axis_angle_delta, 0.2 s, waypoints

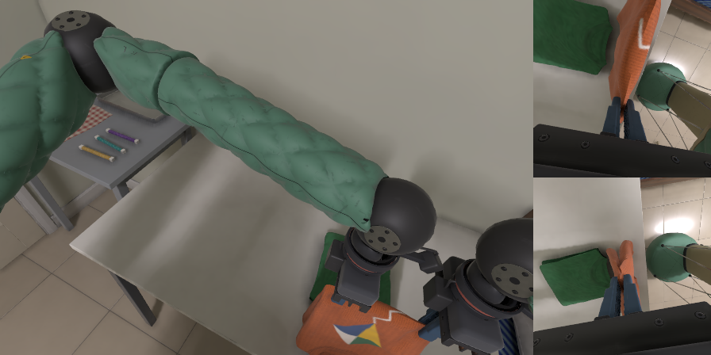R 517 -351 260, -5 0 -100, -100 0 5, 7. L 516 -209 259, -4 0 -100, -100 -1 4, 7. Base. Camera 287 -124 711, 67 20 -71, 37 -93 9

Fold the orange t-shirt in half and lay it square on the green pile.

right position: -0.1 0.1 -0.2; rotation: 0.01 0.75 -0.66 0.5; gripper: 0.7
left position: -0.1 0.0 -0.3; rotation: -0.09 0.80 -0.59 0.4; gripper: 0.5
base: 0.0 0.0 0.0
